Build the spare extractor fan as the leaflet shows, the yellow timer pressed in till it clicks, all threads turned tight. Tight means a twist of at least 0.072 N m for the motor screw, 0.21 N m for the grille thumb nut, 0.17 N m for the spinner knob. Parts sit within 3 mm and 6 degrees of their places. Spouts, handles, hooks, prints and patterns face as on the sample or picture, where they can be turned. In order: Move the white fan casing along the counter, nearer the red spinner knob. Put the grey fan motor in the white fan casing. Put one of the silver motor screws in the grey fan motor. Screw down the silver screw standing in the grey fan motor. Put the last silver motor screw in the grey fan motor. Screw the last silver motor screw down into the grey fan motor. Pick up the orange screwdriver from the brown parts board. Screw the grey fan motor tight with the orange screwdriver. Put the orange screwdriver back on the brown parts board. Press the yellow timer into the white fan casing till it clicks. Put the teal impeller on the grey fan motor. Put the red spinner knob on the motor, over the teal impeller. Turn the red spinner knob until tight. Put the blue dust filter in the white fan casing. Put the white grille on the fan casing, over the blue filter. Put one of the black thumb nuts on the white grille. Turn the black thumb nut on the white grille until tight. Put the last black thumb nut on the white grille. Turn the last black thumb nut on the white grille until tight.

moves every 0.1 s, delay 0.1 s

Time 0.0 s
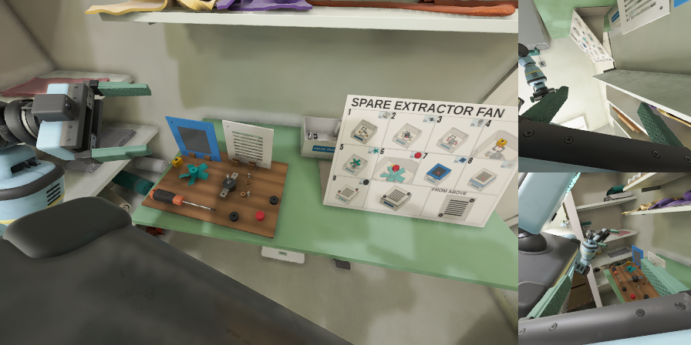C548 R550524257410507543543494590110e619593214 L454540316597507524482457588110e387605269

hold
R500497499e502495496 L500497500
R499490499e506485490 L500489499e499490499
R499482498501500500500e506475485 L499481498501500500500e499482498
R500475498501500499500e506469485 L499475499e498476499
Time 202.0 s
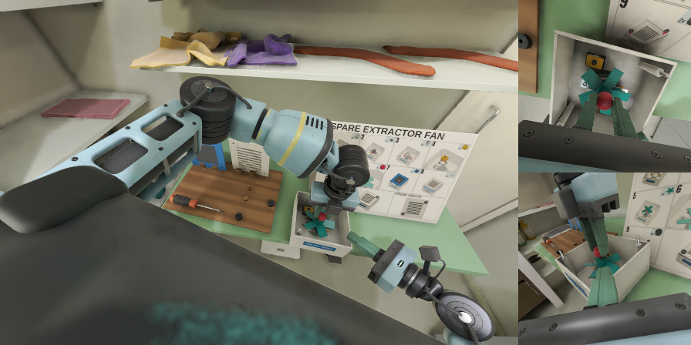C548 R564619298442525578580499560000e586623180 L549622315500600502598500482025e477544326

L500505501
hold
L500501501
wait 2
L500501501500513501500
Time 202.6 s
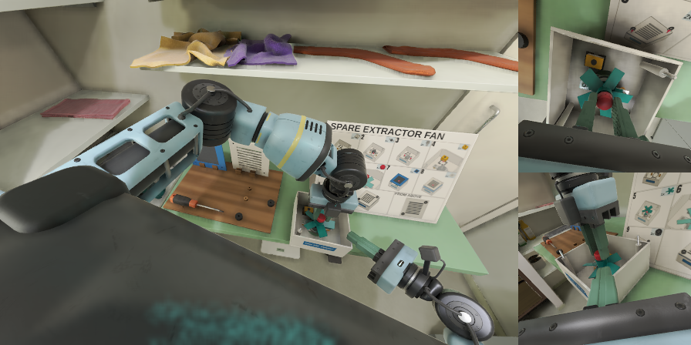C548 R564619298442525578580499560000e586623181 L549623315501600502598500482025e477545326

L500501501500528501500
L500501501501540500500
L500501501501548500500
L500501501501551501500
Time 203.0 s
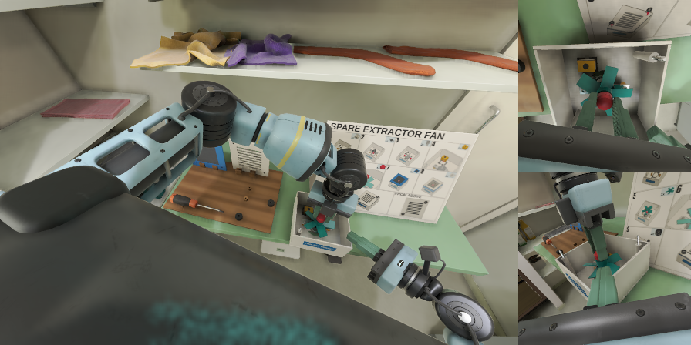C548 R564619298442525578580499560000e586623181 L549623315501600502580500439025e477546326

L500501501501551501500e502499499
L500501501501544501500
L500501501501533500500
L500501501501518500500
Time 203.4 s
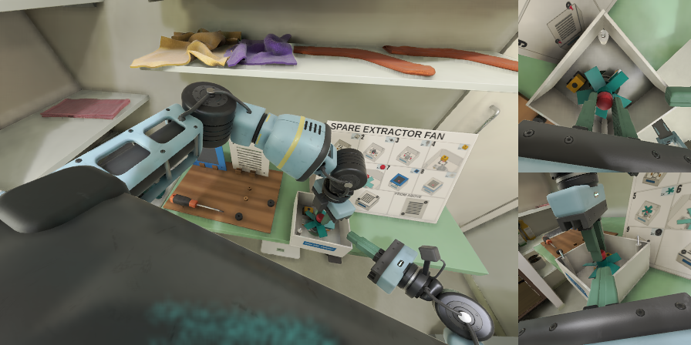C548 R564619298442525578580499560000e586623181 L549623315501600501522501402025e476546326

L500501502501506500500
hold
hold
L500501502501500500511
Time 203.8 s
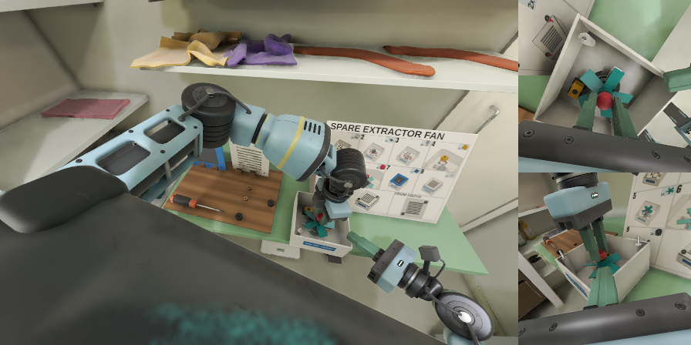C548 R564619298442525578580499560000e586623181 L549623315501600501511501401025e476546326

hold
hold
hold
L501500499500493500500
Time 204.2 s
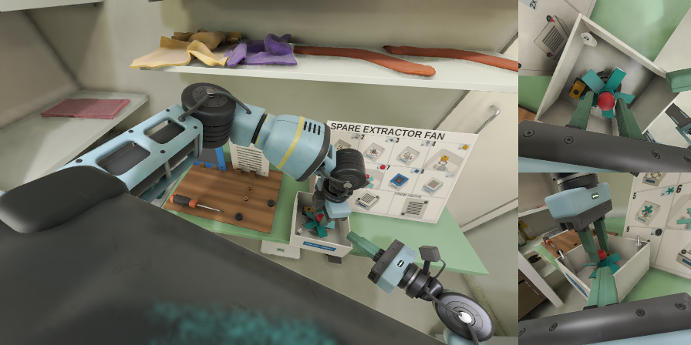C548 R564619298442525578580499560000e586623180 L549623316501600502511502401036e476546326

L500500499500480500500
L500500500500466500500
L500501501500455500500
L501501500500449500500e502497499
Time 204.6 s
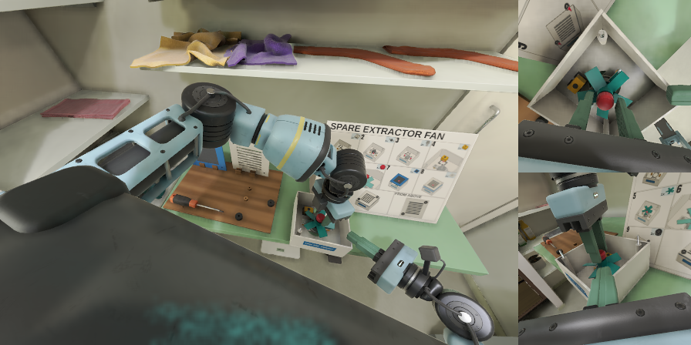C548 R564619298442525578580499560000e586623181 L549623316501600503555502417036e477546326

L500500500500447500500
L500499500500447500500
L500500500499447500500
L501500500499447499500
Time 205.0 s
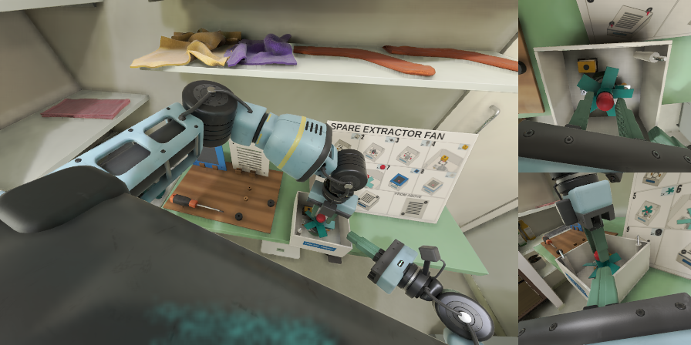C548 R564619298442525578580499560000e586623181 L548623315500600503596501473036e477545326

L501500500500447500500e501496499
L501500500500447500500
L501500500500447500500
L499501500500447500500
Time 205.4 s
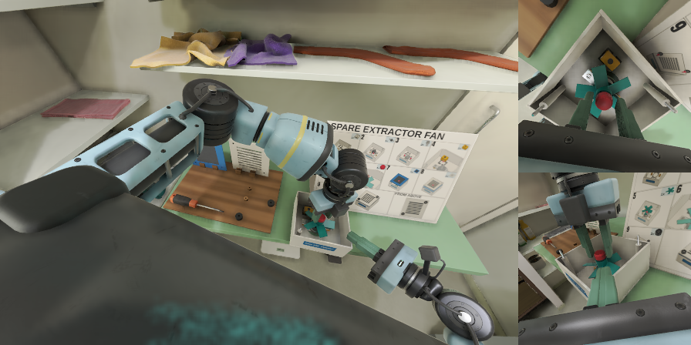C548 R564619298442525578580499560000e586623181 L549623315500600502586499551036e478544326

L500501500500447500500
L500500501500447500500e501495499
L500500501500447500500
L501500500500447500500
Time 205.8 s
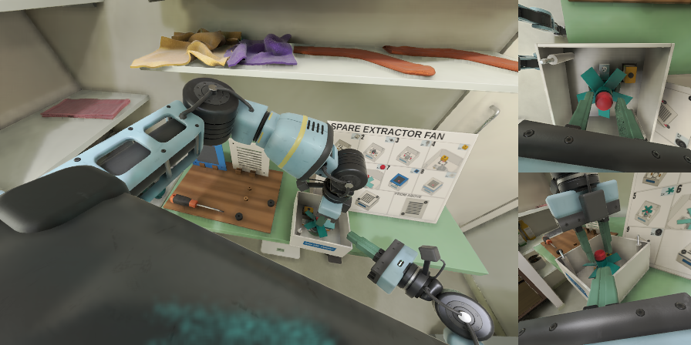C548 R565619298442525578580499560000e586623181 L549623316500600502523498597036e478543325

L500501500500447500500
L500500500500447499500
L500500500500447499500e501494499
L500501501500447500500
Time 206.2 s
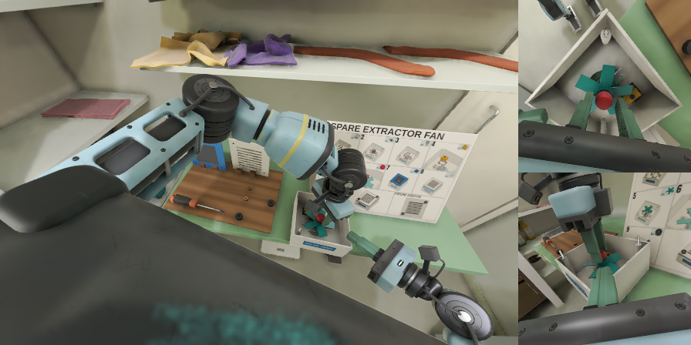C548 R565619298442525578580499560000e586623181 L549623315501600502445499583036e478542325

L501500501500447500500
L500501500500447500500
L500500500500447500500
L500500500500452500500
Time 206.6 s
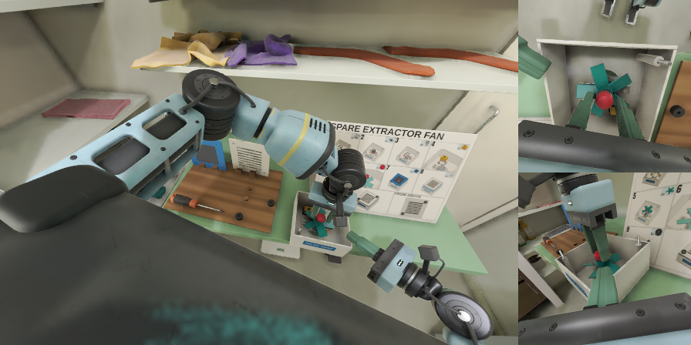C548 R565619298442525578580499560000e586623181 L549624316501600502402500518036e479540325

L501500500500461500500e503494499
L501500500500473500500
L500500500500488500500
hold
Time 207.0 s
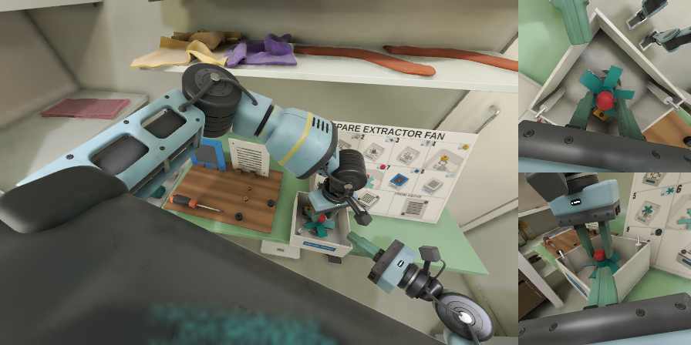C548 R564619297442525578580499560000e586623180 L549623315501600502406501467036e479538324

hold
L500501500499500500483
hold
hold
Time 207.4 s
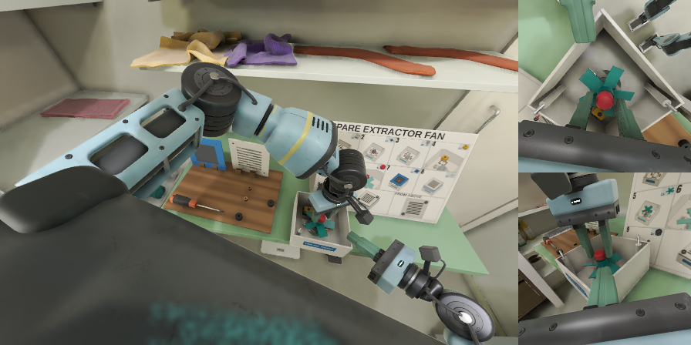C548 R564619297442525578580499560000e586623180 L548623315501600502406501467026e479538324

hold
L501500501500507500500
L501500501500520500500
L501500500500534500490
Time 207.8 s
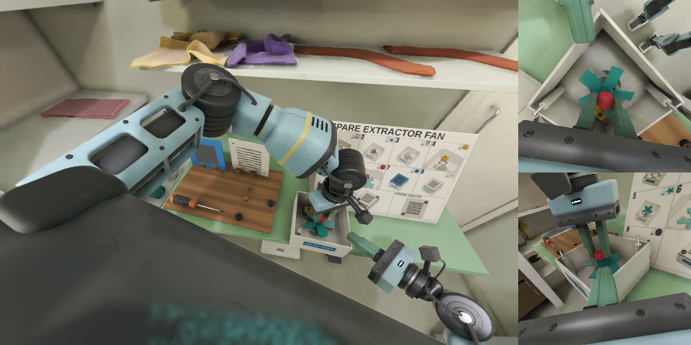C548 R564619297442525578580499560000e586623180 L549623315501600502402501480024e479539325

L500500500500545500500
L500500500500551500500
L500500500501553500500
L500500500501553500500
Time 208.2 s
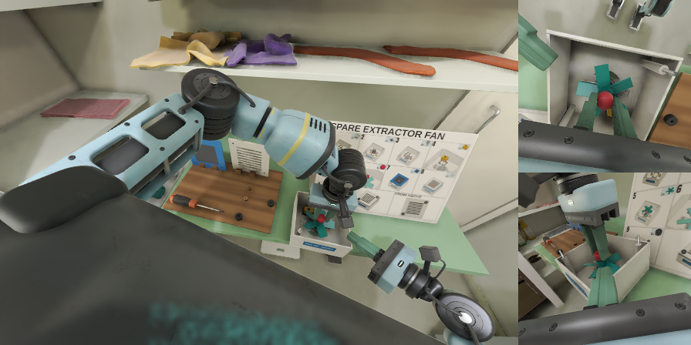C548 R564619297442525578580500560000e586623180 L549623315501600502414500552024e478541325

L500500501500553500500e500501500
L500500501500553500500
L500500501501553500500
L499500501501553500500
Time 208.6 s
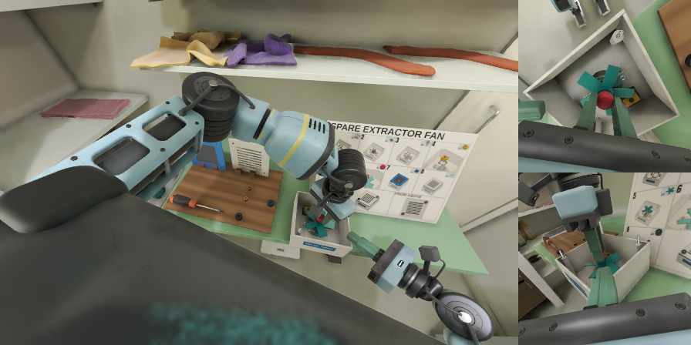C548 R564619298442525578580499560000e586623181 L549623315501600501468499595024e478542325

L499500501501553500500
L499500502501553500500
L500500502501553500500
L500500502501553500500e500499499
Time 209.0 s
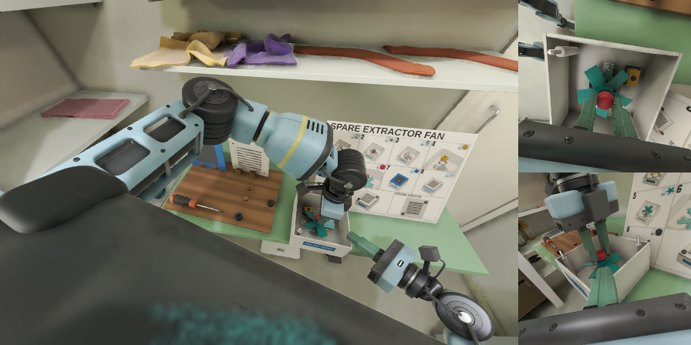C548 R564619298442525578580500560000e586623181 L549623315500600501547499588024e477544326

L500500502501553500500
L500500502501553500500
L500500502501553500500
L500500502501553500500
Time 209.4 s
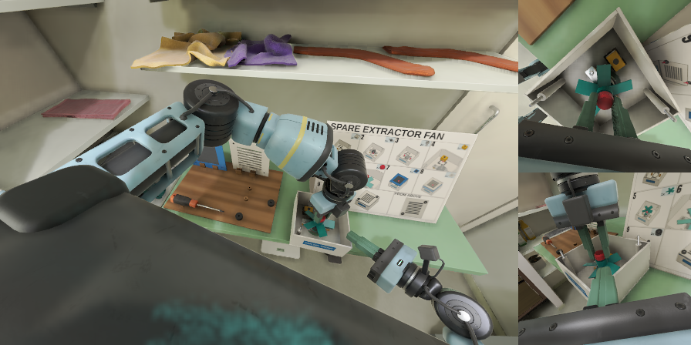C548 R564619298442525578580499560000e586623181 L549624315500600501596500527024e478545326

L500500502501554500500
L500500502501554499500
L501500502501553499500
L501500502500553500500e500498501
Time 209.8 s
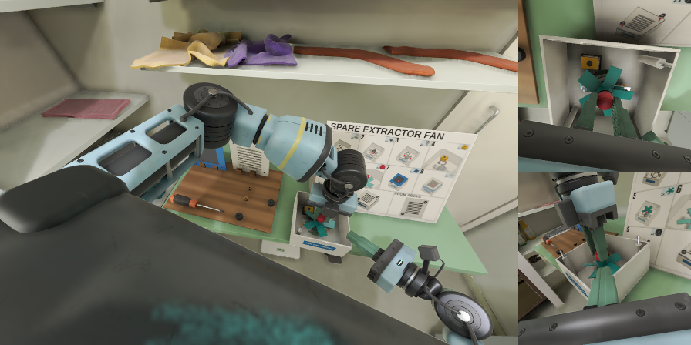C548 R564619298442525578580499560000e586623181 L548624315500600502586501449024e477547326

L501500502500553500500
L501500501500548499500
L501500501500540500500
L501500501500527500500
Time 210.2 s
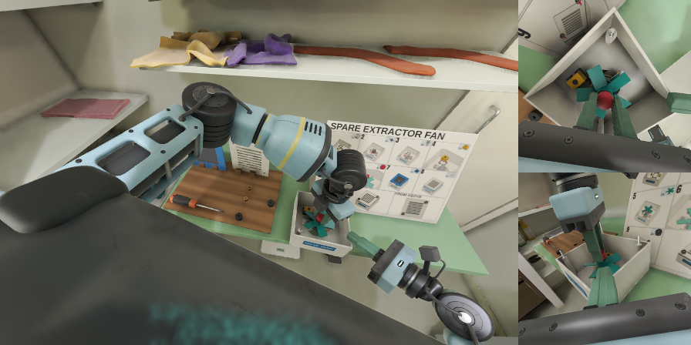C548 R564619298442525578580499560000e586623180 L548623315500600502528502404024e477546326

L501500501500512499500
hold
hold
L501500500500499500512
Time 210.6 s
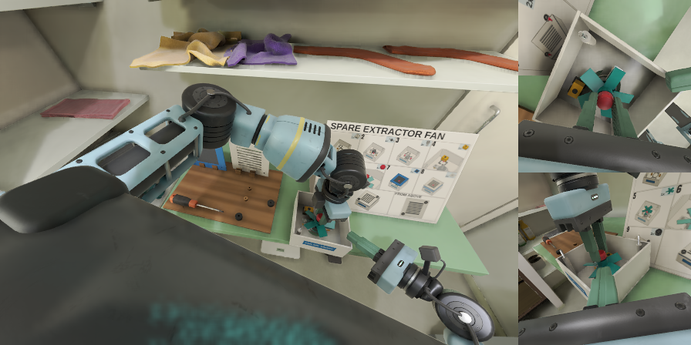C548 R564619298442525578580499560000e586623180 L548623315500600502511502401024e477546326

hold
hold
L500500500
L500500500500498500500
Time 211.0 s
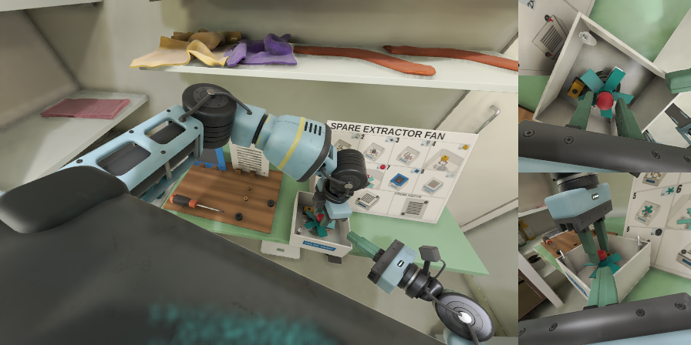C548 R564619298442525578580499560000e586623180 L549623315500600502511502401036e477546326

L500500500500487500500
L500500500500473500500
L500500500500460500500
L500500500500451500500e501496499
